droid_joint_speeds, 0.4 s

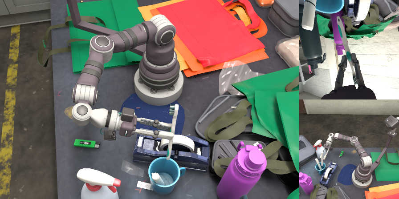R joints 29 80 80 62 6 85 -110, 264 168 221, -45 86 -25, -85 -49 -17, 12. Camera 562 309 777, -51 -32 -80, -53 85 0

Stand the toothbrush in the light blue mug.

[-0.15, 0.31, -0.41, -0.20, -0.20, -0.03, -0.27, 1.00]
